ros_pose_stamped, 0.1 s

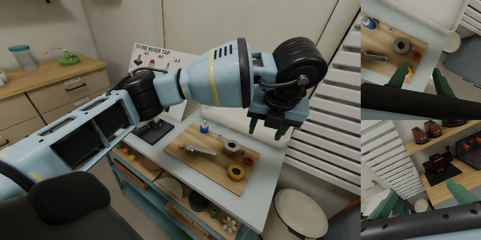R 380 -453 470, 93 -11 -35, -17 -98 -14, 110. L 594 64 169, 27 2 -96, 20 -98 4, 55. Base. Head 37 38. Camera 197 52 463, 63 48 -61, 61 -80 0
right_pose: {position: {x: 0.3796, y: -0.4529, z: 0.4695}, orientation: {x: -0.816, y: 0.108, z: -0.568, w: 0.008}}
right_gripper: {position: 0.1100}
left_pose: {position: {x: 0.5944, y: 0.0637, z: 0.1686}, orientation: {x: 0.985, y: 0.103, z: 0.137, w: 0.005}}
left_gripper: {position: 0.0545}
base: {forward: 0.0000, left: 0.0000, turn_left: 0.000}
head: {pan: 0.650, tilt: 0.662}

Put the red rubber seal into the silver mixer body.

right_pose: {position: {x: 0.3795, y: -0.4528, z: 0.4697}, orientation: {x: -0.816, y: 0.108, z: -0.568, w: 0.008}}
left_pose: {position: {x: 0.6093, y: 0.0684, z: 0.1308}, orientation: {x: 0.973, y: 0.214, z: 0.088, w: -0.016}}
base: {forward: 0.0000, left: 0.0002, turn_left: 0.000}
